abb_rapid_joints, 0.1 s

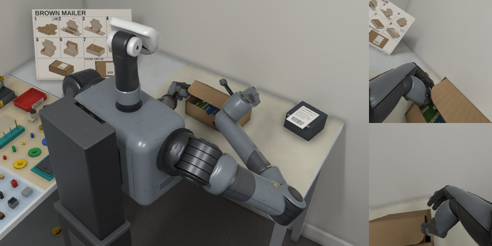R joints 34 46 -54 125 8 -63 112, 559 6 988, 26 64 -73, 95 -30 8, 45, tips 17 16 123, 26 77 124, 6 78 124, -13 40 67. L joints -15 13 -22 113 -54 -45 141, 555 225 904, 88 -30 -37, -33 -94 -1, 0, tips 17 -38 124, 24 -55 124, 6 -53 124, -14 -43 56. Torso joints 648. Base. Camera -531 -719 2035, 55 50 -67, 68 -73 2
T_ROB_R: MoveAbsJ [34.3,45.8,-54.0,125.3,8.1,-62.9,111.9], vmax, fine, tool0;
T_ROB_R: g_MoveTo 45.3;
T_ROB_R: Set_thumb [17.1,15.7,123.1];
T_ROB_R: Set_index [26.3,77.5,124.4];
T_ROB_R: Set_middle [5.6,77.5,124.5];
T_ROB_R: Set_ring [-13.1,39.9,66.6];
T_ROB_L: MoveAbsJ [-15.0,12.7,-21.8,113.0,-53.7,-45.5,141.2], vmax, fine, tool0;
T_ROB_L: g_MoveTo 0.0;
T_ROB_L: Set_thumb [16.9,-37.8,123.6];
T_ROB_L: Set_index [24.2,-54.8,124.4];
T_ROB_L: Set_middle [5.6,-53.2,124.4];
T_ROB_L: Set_ring [-13.6,-43.0,56.0];
Set_torso [648.0];
Set_base [0.0,0.0,0.0];

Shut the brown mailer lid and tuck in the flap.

T_ROB_R: MoveAbsJ [46.7,44.5,-56.4,121.7,25.8,-67.9,99.4], vmax, fine, tool0;
T_ROB_R: g_MoveTo 45.1;
T_ROB_R: Set_thumb [17.2,15.6,123.1];
T_ROB_R: Set_middle [5.6,77.0,124.4];
T_ROB_R: Set_ring [-13.1,39.8,66.6];
T_ROB_L: MoveAbsJ [-14.9,12.9,-21.8,112.9,-53.2,-45.3,141.0], vmax, fine, tool0;
T_ROB_L: g_MoveTo 0.2;
T_ROB_L: Set_thumb [20.3,-54.8,117.6];
T_ROB_L: Set_index [23.3,-45.9,120.5];
T_ROB_L: Set_middle [5.6,-45.2,120.1];
T_ROB_L: Set_ring [-13.4,-43.1,56.0];
